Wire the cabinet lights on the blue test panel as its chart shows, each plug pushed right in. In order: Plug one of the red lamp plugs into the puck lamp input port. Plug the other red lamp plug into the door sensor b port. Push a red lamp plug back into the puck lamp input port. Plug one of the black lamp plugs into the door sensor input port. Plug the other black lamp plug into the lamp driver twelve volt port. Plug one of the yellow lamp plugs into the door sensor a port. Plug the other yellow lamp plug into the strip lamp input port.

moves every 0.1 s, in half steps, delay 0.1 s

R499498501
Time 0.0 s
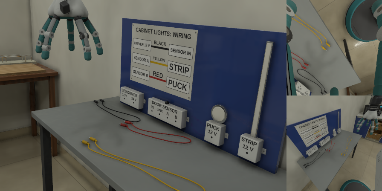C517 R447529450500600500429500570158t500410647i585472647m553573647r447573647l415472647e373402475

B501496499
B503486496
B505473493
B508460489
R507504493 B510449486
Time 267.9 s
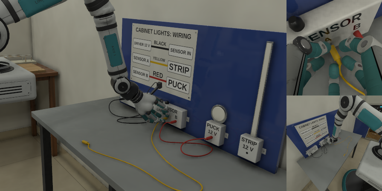C517 R524609541572563530464570438025t500479647i525492647m511516647r487517647l476492647e448476499

Rr505494500
Rm494494499r505494499
Rm493495499r507493498
Rm492495499r508494498
Rm490494497r509495498
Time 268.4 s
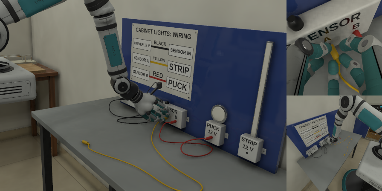C517 R524609541572563530464570438017t500480647i525492647m510511650r490511649l475492647e448476498

Rr512494495
hold
hold
R504494504m490496496
R503492506
R506492508
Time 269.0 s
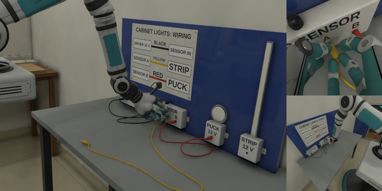C517 R524609541571564529464569438016t500480647i525492647m510510651r491510650l475492647e448476498

R508492510
hold
hold
R507496507
hold
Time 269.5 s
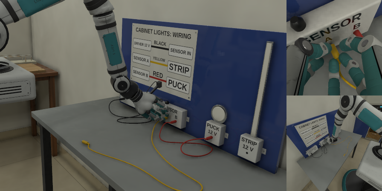C517 R524609541571564529463569438017t500480647i525492647m510511651r492511650l475492647e447475499

hold
R509496508
R512494511
R512494511
R513494512
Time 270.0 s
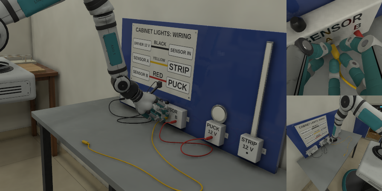C517 R524609541571564529463569438018t500480647i525492647m510513652r492512650l475492647e447475499

Rm489492495
Rm489493495
hold
Rm489492494
hold
R511496512
R509496514
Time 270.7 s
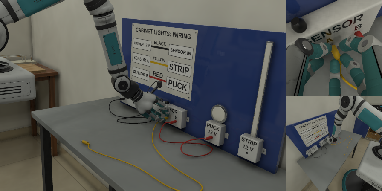C517 R524609542571564529463569438019t500480647i525492647m511514652r492513650l475492647e447475499

hold
R508498510
R508496510
hold
hold
R503498506i493502500m497500495r499502496l506502500
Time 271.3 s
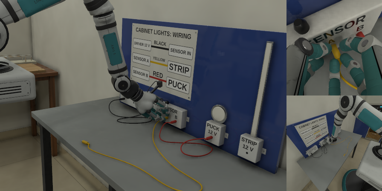C517 R525609543571564529463569438018t500480647i525492647m511514652r493511650l475492647e447476499

R499498501t500497500i497501500m503506493r492509495l503501500
R496500496t500494500i500500499m505510491r490513494l499500499
R491500492i503499500m505509493r489514497
R488496489m504506498r492511499l497499500
R487492491m501501503r495507500
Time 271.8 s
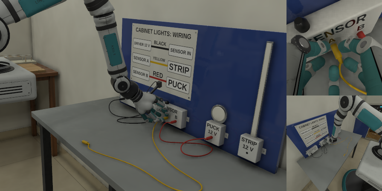C517 R524609543572563530464570438035t500475647i523492646m515521643r484521643l477493646e447475499

R485490492m499498504r500500502
R481484491r504496503
R475474488r504495503
R467464486r503496502
R461458478494496500500
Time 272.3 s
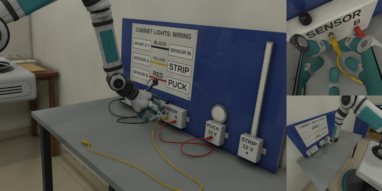C517 R519605540572563530464570438038t500474647i525492647m515521646r483523646l475492647e444471498

R456458468486490504500r501499500
R448464459471480509500
R440474453460468515500
R434486454456460519500
R433496455457456521500
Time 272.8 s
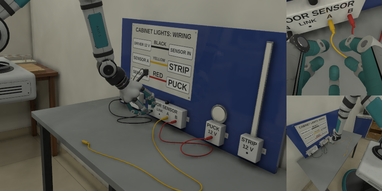C517 R506596532564572527472554421036t500474647i525492647m515521646r484521647l475492647e435457491

R433502458460452523500
R437504459464450524500
R452502467476460521500
R465502476485470516500
R472502480488476513500
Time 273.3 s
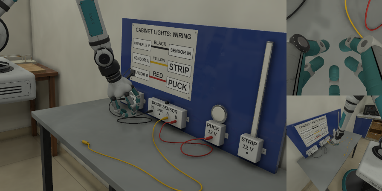C517 R489597521538590521502521402036t500474647i525492647m515521646r484521647l475492647e429448483

R475502480491478513500
R472500480492476515500
R465500476494470516500
R460502472497466519500
R457502470497462521500
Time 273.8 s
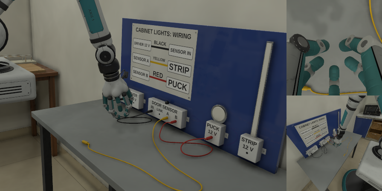C517 R480597516522596520524514404036t500474647i525492647m515521646r484521647l475492647e428446479

R449504464500456524500
R437506456506450529500
R430506450514450535500
R427508450522454536500
R436522455526462534500
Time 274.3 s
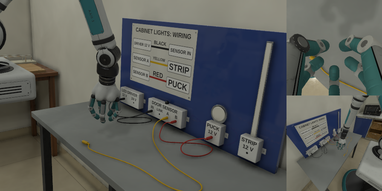C517 R464599506488596525556527422036t500474647i525492647m515521646r484521647l475492647e432446472

R449536464527472533500
R468546476520484523500
R484548488509492511500
R493532496
R496510499500500500500
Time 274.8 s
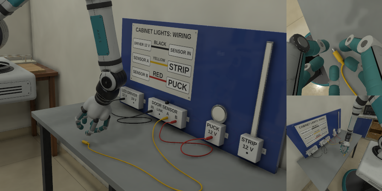C517 R452608499460584537562554443036t500474647i525492647m515521646r484521647l475492647e448458468

hold
hold
hold
hold
R500500500
hold
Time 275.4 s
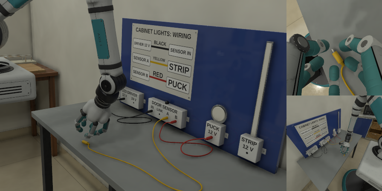C517 R451610499460584537562554443036t500474647i525492647m515521646r484521647l475492647e449459468

hold
hold
R494520492501488501500t500498500i502500500m501501501r499501500l498499500
R489538485501480501500
R492538488500486500500t500499500m501501500
R497528494
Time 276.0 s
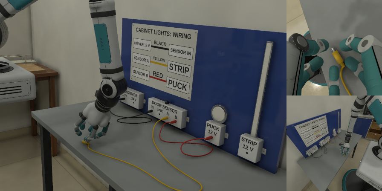C517 R450614497457583534565555448038t500472647i526492647m516522647r484522647l474492647e452463469

R499518499
R499510499
hold
hold
R501502499t500502500i498500500m499500501r501500501l502501500
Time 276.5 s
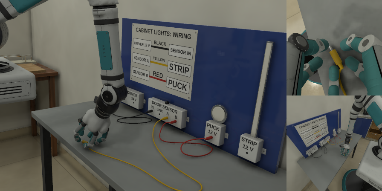C517 R450619497456584533567555449038t500472647i526492647m516521646r484521646l473491647e455467470

R503504497t500505500i494501500m497497501r503497501l505502500
R503506497t500508500i491502500m495495501r505495501l508503500
R501508496t500510500i489503500m494494501r506494501l510503500
R500508497t500508500i494502500m497498501r504498501l510503500
R500506497t500505500i494502499m497498500r504498500l506502499
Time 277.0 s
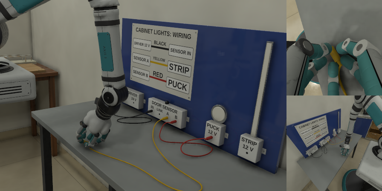C517 R451620496457584533567555449018t500482647i517494647m511512646r489512646l482494647e456468470

R500506497t500502499i495502498m497499499r504499499l504501498
R500508497t500509495i486505492m491491494r509491494l512504493
Rt500514491i479507486m486486488r514486488l519507487
Rt500515491i479508485m485485486r515485486l521508485
Rt500510495i487506491m489490492r511490491l513505492
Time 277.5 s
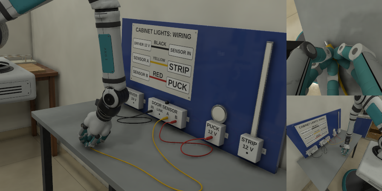C517 R452621496456584533567555449006t500489644i509496644m509507644r491507644l491496644e457469469

Rt500505498i493504496m493495496r507494495l506503496
Rt500501500i497502499m496499499r504498498l501502499
Rr505498498l502502499
Rt500502499i509498502l490498503
Ri508499500m495498498l492499500
Ri508499500l492499500
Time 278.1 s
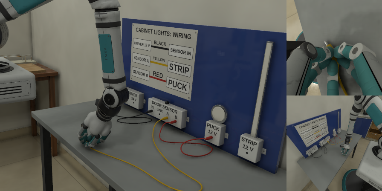C517 R452621496456584533567555450008t500488645i513495646m509507645r491507645l486494646e457469469

Ri508498500l491498500
Ri510497501l490497502
Rm495500499
Rt500502499
hold
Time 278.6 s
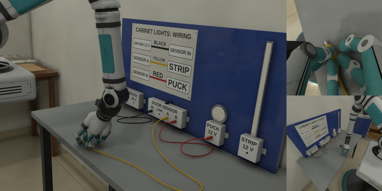C517 R452621496456584533567555450007t500488645i525491646m509507644r491507645l474492647e457469469

hold
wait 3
R499498499
R499496499
R499492499
R499486499
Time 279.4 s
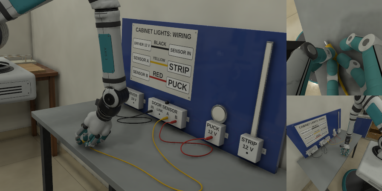C517 R452620496456584533567555449006t500489645i527491647m509507645r491507645l473491647e457469469

R499480499
R499478499
R499476499
R499472499
R499470499
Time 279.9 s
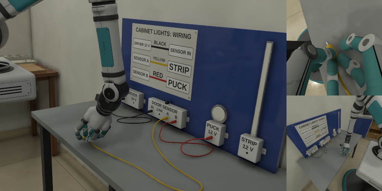C517 R452615496457584533567555449006t500490644i527491647m509507645r491507645l473491647e454465469

R499472499
R499482499
hold
hold
hold
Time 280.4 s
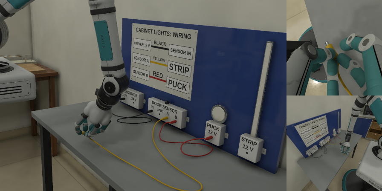C517 R452610496457584533567555449006t500490644i527491647m509507645r491507645l473491647e450460468

R515478492500502500500
R532462486500506497500
R551466479500520494500
R561482474500532494500
R568492470498536496500
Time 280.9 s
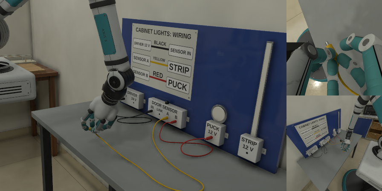C517 R460605493462585537563553443006t500490644i527491647m509507645r491507645l473491647e447457464

R569496471498536496500
R568498473498538496500
R568498473498538496500
R568498470498538496500
R567498471498538496500
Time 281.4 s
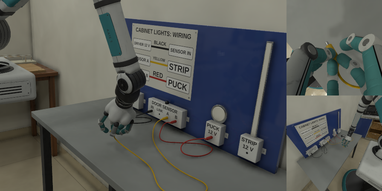C517 R480604485480586546541550424006t500490644i527491647m509507645r491507645l473491647e449458456

R568498473500538497500
R571498472501538496500
R569498471501538496500
R568498473500538497500
R570498474501538499500
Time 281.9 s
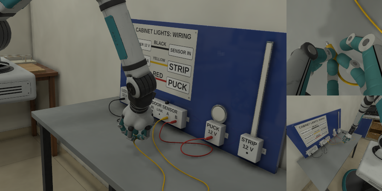C517 R500604478499587550512550414006t500490644i527491647m509507645r491507645l473491647e451460449

R571498472503538497500
R571498470503538497500
R572498471503538497500
R572498471506536497500
R574498472506536497500
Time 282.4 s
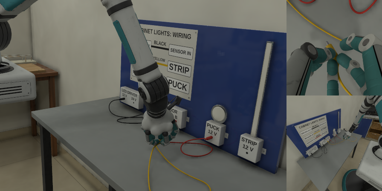C517 R520604471518585549482552416006t500490644i527491647m509507645r491507645l473491647e455464446

R576498469506538497500
R576498469508538497500
R576496469510536495500
R578496471507534495500
R578498471507534495500
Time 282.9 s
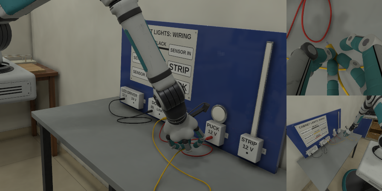C517 R542604462536581546457558431006t500490644i527491647m509507645r491507645l473491647e459470442

R578498471510532495500
R578500474511530494500
R580502478510528492500
R580506489510526492500
R579510502510522492500
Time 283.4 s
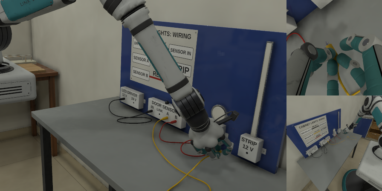C517 R565605455551575541443566451006t500490644i527491647m509507645r491507645l473491647e464480440

R570514515508516491500
R559514524507512493500
R547514526505508494500
R534510525
R516504515
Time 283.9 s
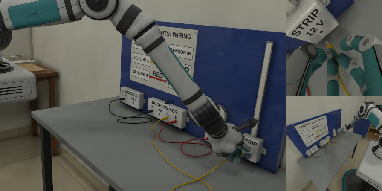C517 R582609460560570539441571462006t500490644i527491647m509507645r491507645l473491647e470494443

hold
hold
hold
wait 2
R496496502
hold
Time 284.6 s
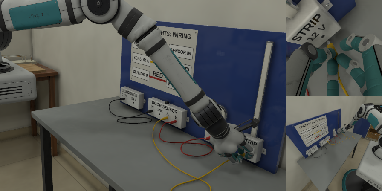C517 R583609461560570539441572462006t500490644i527491647m509507645r491507645l473491647e471496444

hold
hold
R502498504499494501500
R505498507496488504500
R506496505496488507500
R504496504496488507500
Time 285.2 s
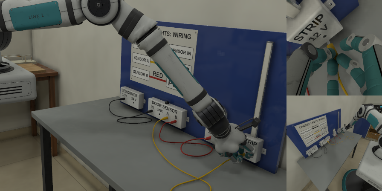C517 R584609462557571541442570459006t500490644i527491647m509507645r491507645l473491647e471497444

R504498504
R506498505
R505496507
R505496507
R503496506
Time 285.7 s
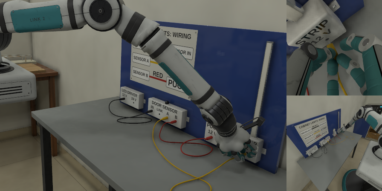C517 R586609463553574542442568455006t500490644i527491647m509507645r491507645l473491647e472501444

R503496506
R505494507
R505494507
R504494504
hold
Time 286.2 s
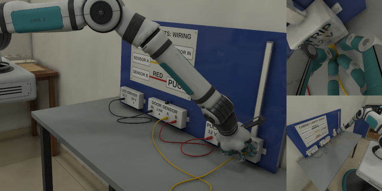C517 R587609464552574542442567455007t500490644i527491647m508509646r492509645l473491647e473502445

Rm496496497r505496497
hold
hold
R503494506504500493500
R504494504507500490500
R504494504505500491500
